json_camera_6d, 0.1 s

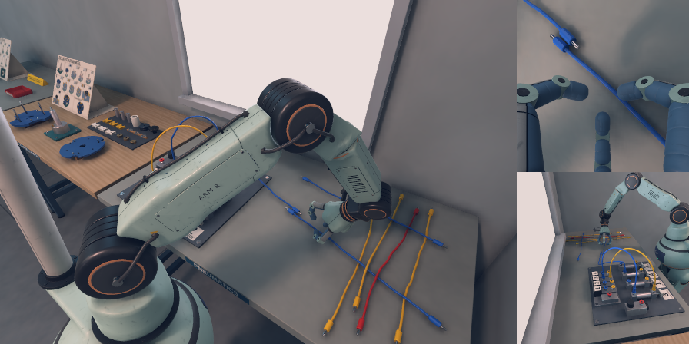R 188 170 870, -38 41 83, 57 81 -14, 36, tips 0 -26 132, 23 13 132, -23 13 133. Base. Camera 693, -1 -80 -60
{"arm": {"position": [0.188, 0.170, 0.870], "rotation": [0.732, -0.417, 0.538, 0.565, 0.813, -0.139], "gripper": 0.036, "thumb": [0.000, -0.026, 0.132], "index": [0.023, 0.013, 0.132], "middle": [-0.023, 0.013, 0.133]}, "base": [0.000, 0.000, 0.000]}

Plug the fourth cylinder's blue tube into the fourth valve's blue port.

{"arm": {"position": [0.189, 0.184, 0.879], "rotation": [0.732, -0.417, 0.538, 0.567, 0.811, -0.142], "gripper": 0.026, "thumb": [0.000, -0.020, 0.132], "index": [0.019, 0.011, 0.132], "middle": [-0.019, 0.011, 0.133]}, "base": [0.000, 0.000, 0.000]}
